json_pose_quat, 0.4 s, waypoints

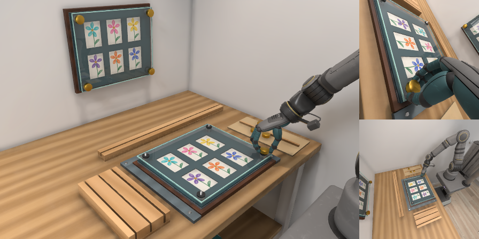R 366 -99 51, 1 0 -100, 82 58 0, 20, tips 13 22 104, 20 55 105, 5 53 105. Base. Camera 12 585 511, 64 -62 -45, -68 -73 2
{"arm": {"position": [0.366, -0.099, 0.051], "rotation": [0.004, 0.459, 0.888, -0.001], "gripper": 0.020, "thumb": [0.013, 0.022, 0.104], "index": [0.020, 0.055, 0.105], "middle": [0.005, 0.053, 0.105]}, "base": [0.000, 0.000, 0.000]}

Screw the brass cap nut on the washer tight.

{"arm": {"position": [0.365, -0.097, 0.051], "rotation": [-0.003, 0.012, 1.000, -0.002], "gripper": 0.025, "thumb": [0.012, 0.019, 0.104], "index": [0.020, 0.059, 0.105], "middle": [0.005, 0.057, 0.105]}}
